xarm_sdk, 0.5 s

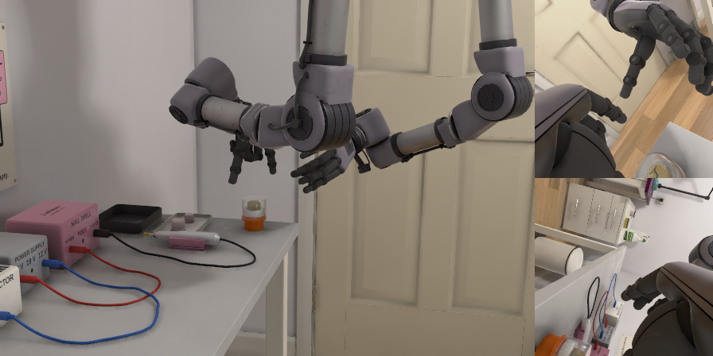R 289 -2 103, 55 73 -40, -79 62 4, 96, tips 15 -12 123, 26 105 124, 5 106 125, -16 106 122, -40 102 103. L 354 78 118, 1 0 -100, -11 99 0, 71, tips 15 12 123, 26 -104 124, 5 -44 75, -11 -40 66, -27 -37 60. Base. Camera -678 1115 455, 67 -70 -23, -72 -69 0
right.set_servo_cartesian([288.9, -1.5, 103.2, 174.3, 66.4, -133.3])
right.set_gripper_position(850)
right.move_thumb(15.0, -12.1, 123.1)
right.move_index(25.9, 105.4, 124.4)
right.move_middle(5.0, 106.4, 125.3)
right.move_ring(-16.1, 106.2, 121.7)
right.move_little(-39.7, 102.0, 103.2)
left.set_servo_cartesian([353.6, 77.8, 118.0, -179.7, 0.3, -173.9])
left.set_gripper_position(632)
left.move_thumb(15.0, 12.2, 123.0)
left.move_index(25.8, -104.3, 124.5)
left.move_middle(5.0, -44.0, 74.5)
left.move_ring(-11.3, -40.3, 66.1)
left.move_little(-26.9, -37.1, 59.6)
base.move(0.0, 0.0, 0.0)

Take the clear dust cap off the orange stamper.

right.set_servo_cartesian([320.9, 31.9, 36.0, 174.2, 66.3, -133.5])
right.set_gripper_position(717)
right.move_thumb(15.2, -0.4, 124.1)
right.move_index(25.1, 95.1, 125.7)
right.move_middle(5.0, 95.5, 125.3)
right.move_ring(-14.8, 93.0, 121.8)
right.move_little(-37.3, 92.9, 107.7)
left.set_servo_cartesian([352.5, 74.4, 63.8, -179.8, 0.2, -173.9])
left.set_gripper_position(412)
left.move_thumb(15.2, -4.1, 124.1)
left.move_index(23.8, -83.6, 125.6)
left.move_middle(5.0, -43.6, 75.0)
left.move_ring(-11.1, -39.9, 66.6)
left.move_little(-26.9, -37.1, 59.5)
base.move(0.4, 0.0, 0.0)
